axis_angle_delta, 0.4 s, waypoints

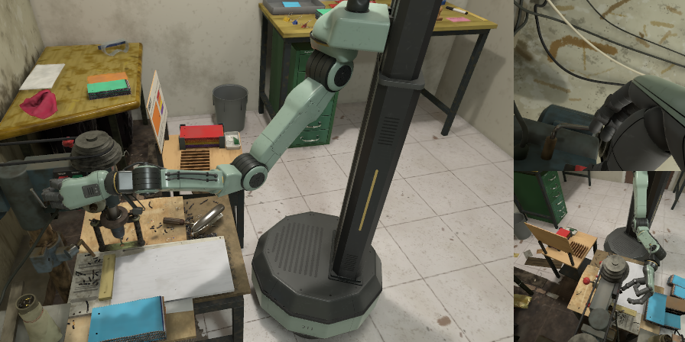R 751 483 847, 88 -36 -31, 42 89 17, 45, tips 15 16 150, 31 80 150, 8 80 150, -13 49 80. Base. Camera 57 1143 1561, 16 -77 -62, -97 -23 3

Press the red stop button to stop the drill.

position: -9.4 -1.0 0.0; gripper: 5.2; thumb: 0.4 0.4 -0.1; index: 0.0 1.0 0.0; middle: 0.0 1.1 0.0; ring: 0.0 0.0 0.0
base: 0.0 0.0 0.1
